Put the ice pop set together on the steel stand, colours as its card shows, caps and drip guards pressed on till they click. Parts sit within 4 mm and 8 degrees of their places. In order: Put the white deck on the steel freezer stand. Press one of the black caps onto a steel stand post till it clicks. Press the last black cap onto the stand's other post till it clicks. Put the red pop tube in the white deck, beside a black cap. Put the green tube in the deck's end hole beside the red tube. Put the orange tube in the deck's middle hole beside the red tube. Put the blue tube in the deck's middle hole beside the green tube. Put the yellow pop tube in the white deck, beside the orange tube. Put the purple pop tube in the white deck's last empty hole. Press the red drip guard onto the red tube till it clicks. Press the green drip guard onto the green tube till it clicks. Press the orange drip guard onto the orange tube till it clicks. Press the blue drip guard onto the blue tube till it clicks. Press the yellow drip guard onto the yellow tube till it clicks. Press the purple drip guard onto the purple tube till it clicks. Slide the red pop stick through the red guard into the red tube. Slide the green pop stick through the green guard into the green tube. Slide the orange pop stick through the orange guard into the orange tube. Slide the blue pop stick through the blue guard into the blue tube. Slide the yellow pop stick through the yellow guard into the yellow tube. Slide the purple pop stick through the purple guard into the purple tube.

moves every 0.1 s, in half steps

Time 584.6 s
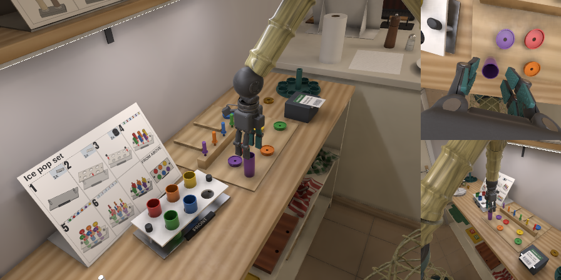C536 R516664457500600500564500577056e591515484

R500548500e469524499
R500540500
R500528500
R502518499
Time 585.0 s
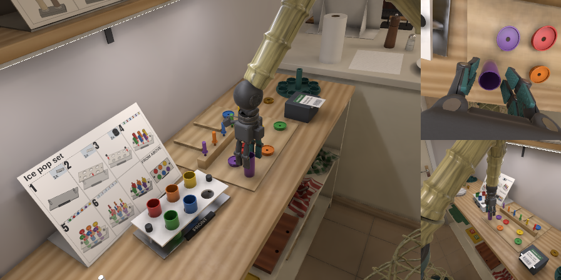C536 R516673457500600500564500577056e585520483

R502508499
hold
hold
R500500500500500500460
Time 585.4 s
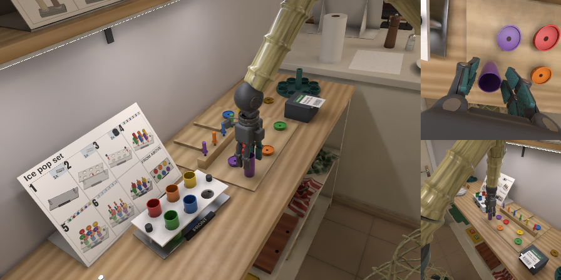C536 R516674457500600500564500577056e585520483

R499500498500500500460
R499498498500500500460
R500498500500500500490
R500500500500500500490
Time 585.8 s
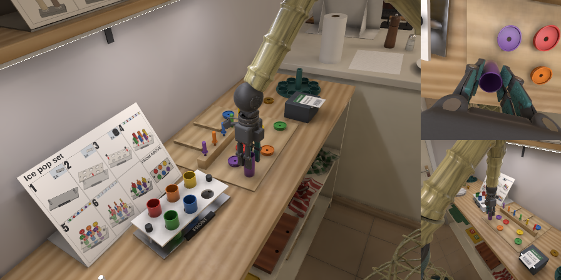C536 R516674457500600500564500577035e585520483

R500500500500500500490
hold
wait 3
R501478497
R498456497
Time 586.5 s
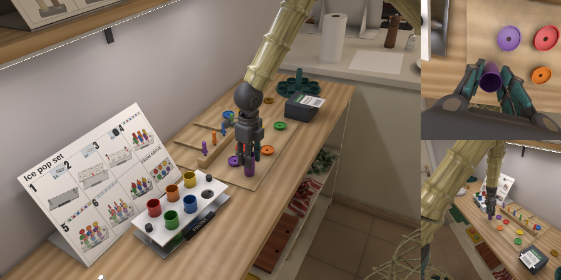C536 R516673457500600500564500577035e586519483

R493438492
R484432484e530478504
R464432465e515486494
R445438449e494496478
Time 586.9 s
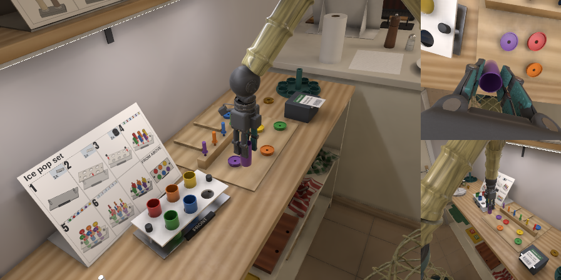C536 R512658453499600500564500577035e591514482

R427456433e470508460
R418478422e451522450
R418494422e442530448
R424504428e444534451
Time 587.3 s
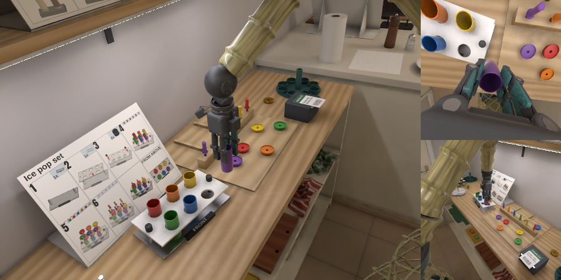C536 R495652437500600501564499577035e582518472

R437512439
R449514451
R464516465
R475520477
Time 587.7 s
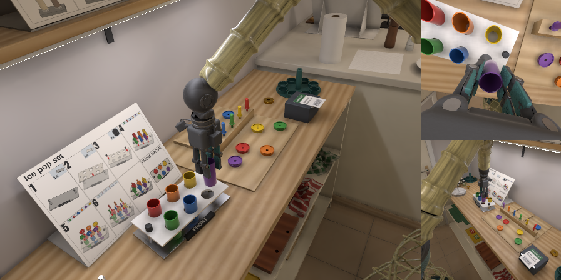C536 R484655426500600500564500577035e573525464

R486518487
R493516492
R498512497
R499508498
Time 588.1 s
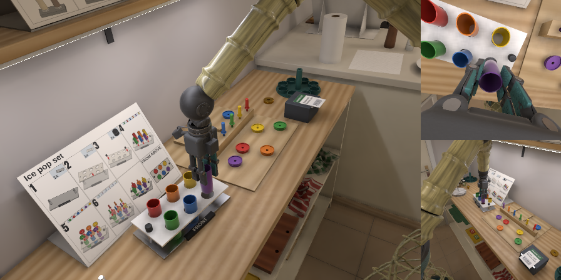C536 R481659424500600500564500577035e570528462

hold
hold
R500500500
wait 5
R500502500
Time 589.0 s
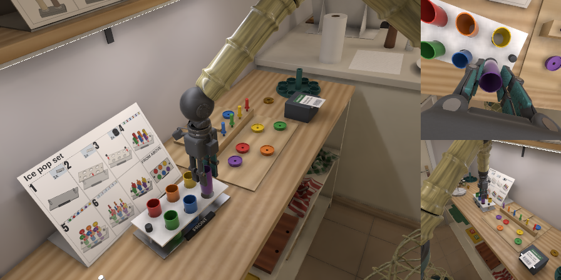C536 R481659424500600500564500577035e570528461

R502506499500502500500
R502510499
R500510500
R500510500
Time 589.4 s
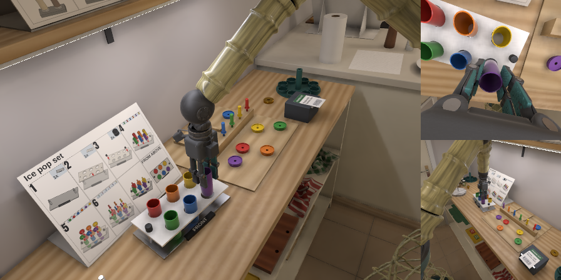C536 R481661424500600500565500576035e569529461

R500512500
R502512499
R502512499
R500510500e492510507
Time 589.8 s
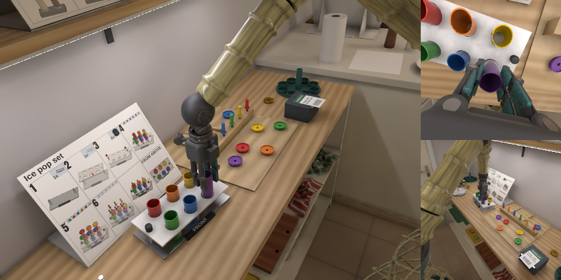C536 R482664424500600500565500576035e568530461

R500510500e492510507
R500512500
R500510500
R502510499
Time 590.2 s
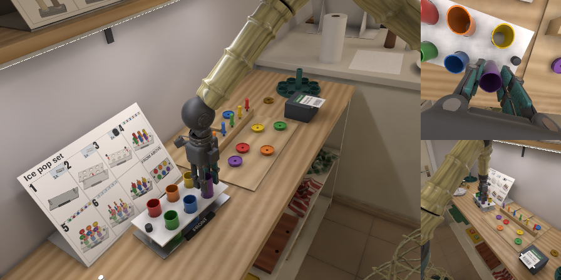C536 R481666424500600500565500576035e567531462

R502510499
R500510500
R499510498
R499512498
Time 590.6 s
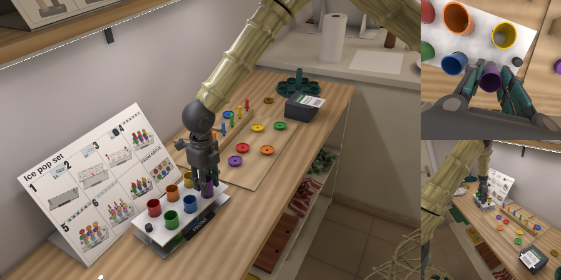C536 R481669424500600500565500576035e566532461

R500512500
R500510500
R502510499
R502510499
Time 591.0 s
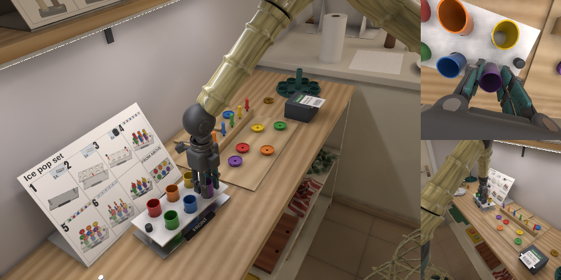C536 R482671424500600500565500576035e565534461

R500510500
R500510500
R500510500
R500510500
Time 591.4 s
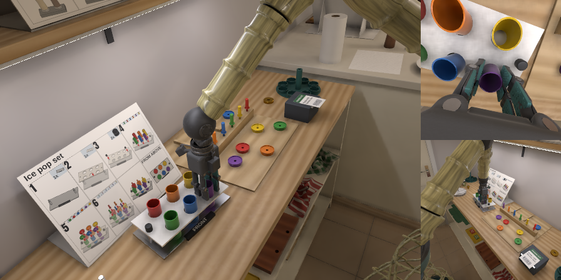C536 R482674424500600500565500576035e564535460

R500510500
R500510500
R500500500
hold
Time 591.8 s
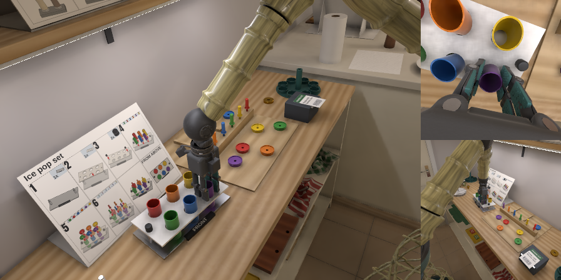C536 R481674424500600500565500576035e563535460

hold
hold
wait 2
R500500500499500498517
hold
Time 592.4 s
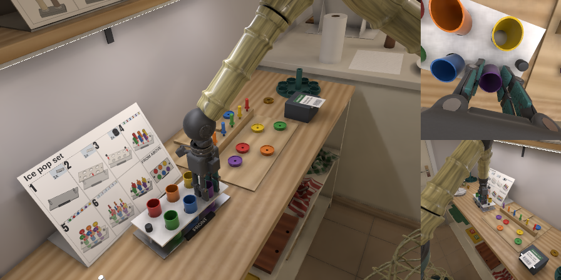C536 R481674424500600500565500576036e563536460

hold
hold
hold
hold
R502478499
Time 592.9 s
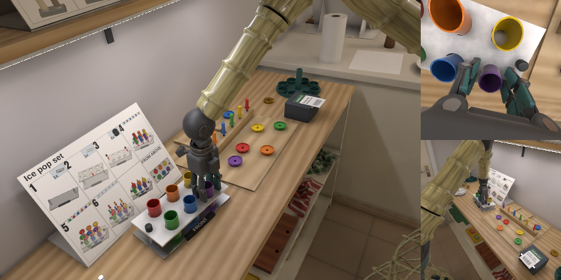C536 R481674424500600500565500576052e563536460

R502456499
R503436501
R505430509
R518446540500506500500e537464532
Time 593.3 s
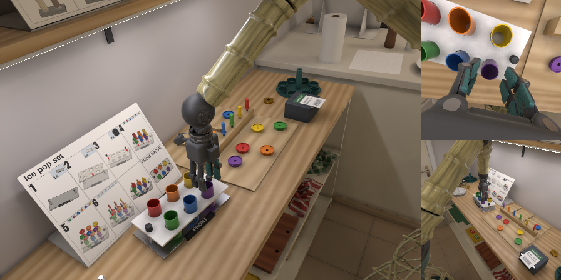C536 R482662425500600500565500576052e569529461

R537472576500512500500e541468551
R546498600500522500500e540474553
R549514606499530498500e535480549
R551520605501534497500e532484544
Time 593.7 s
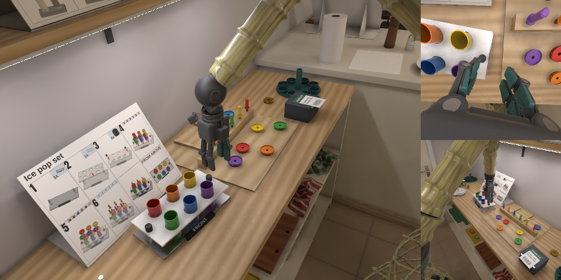C536 R491660444500600499576501565052e577523473

R552520606502538499517e533484541
R551520609500538500500
R550520607499536498500
R549524601501532497500
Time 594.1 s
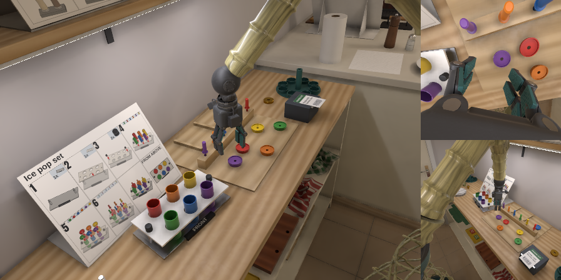C536 R502665468500600499591500541069e584520482

R545524594502528499500e523498535
R539522579502518499500e519502537
R532522564502508499500e513506534
R522520547
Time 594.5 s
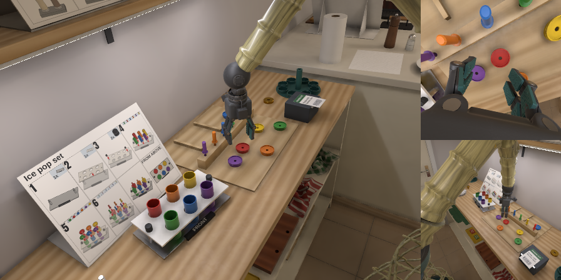C536 R510669484501600499596500528069e589521491

R513518531
R509514520
R507512512
R504510507
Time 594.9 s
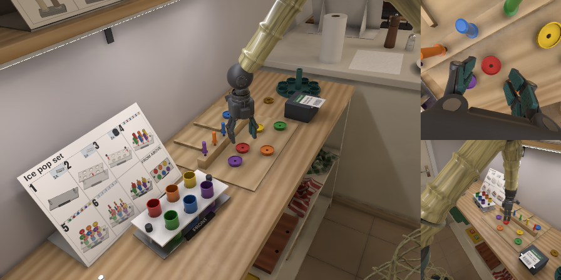C536 R513673491501600500596499528069e589522494

R502508503
R501504502500502500500
hold
hold
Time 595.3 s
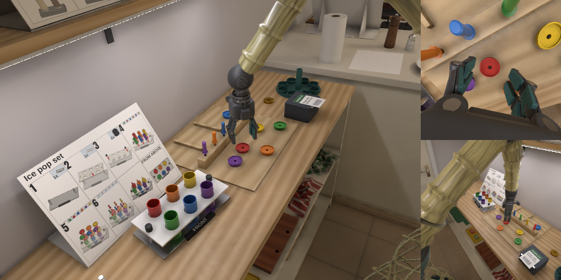C536 R513675492501600499596499527069e589523494

R499518498
R499536498
R500544500
R498540501
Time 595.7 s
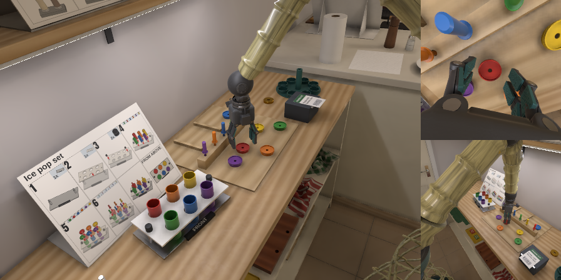C536 R513681492501600499596499527069e585526494

R500532500
R499520498
R501510497
hold
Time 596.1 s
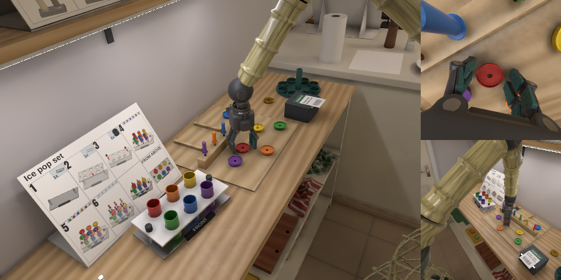C536 R513686492501600499596499527069e582529494

hold
R500498500500500500460
R500500500500500500460
R500500500500500500460
hold
R499498498
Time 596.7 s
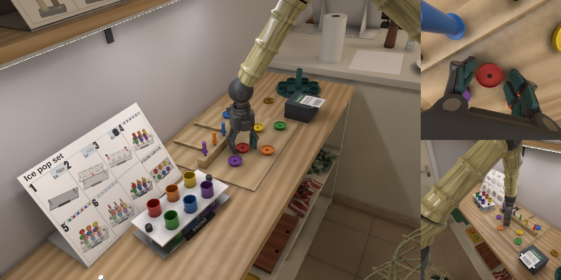C536 R513686492501600499596499527069e582529494

hold
R500500500500500500460
R500500500500500500490
R500500500500500500490
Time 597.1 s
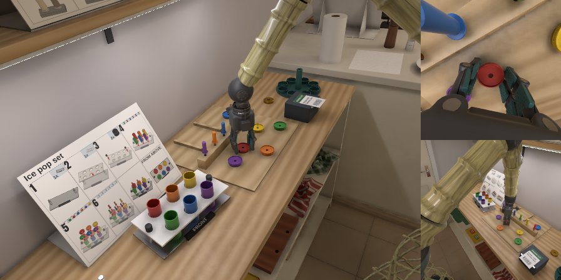C536 R513686492501600499596499527050e582529494

R500500500500500500490
hold
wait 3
R499480498e514488504
R498456497e526476501
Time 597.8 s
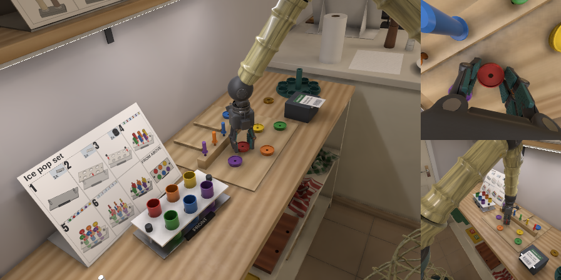C536 R513683492501600499596499527050e583529494

R499436494e533466497
R493426488e534462492
R479416475e532460484
R466412462500498500500e523464475
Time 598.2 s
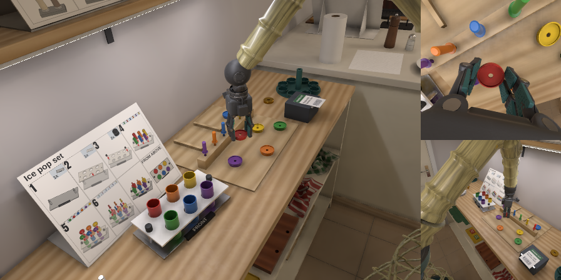C536 R511669489500600499596500527050e590520492

R450418446500496500500e508474466
R439432429500492500500e490488459
R428454419500486500500e472504459
R421470411500480500500e458516459
